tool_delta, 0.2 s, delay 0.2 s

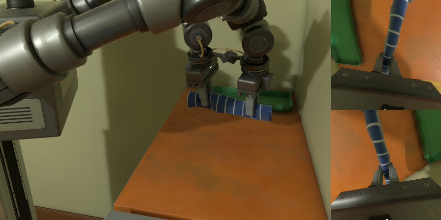R 226 347 800, 9 97 23, 51 -24 82, 17. L 113 347 871, 17 97 18, -51 24 -83, 16. Base. Camera 1283, -1 40 92, 100 2 0

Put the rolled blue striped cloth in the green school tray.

R500500500500500500498 L500500500500500500497 B500500529
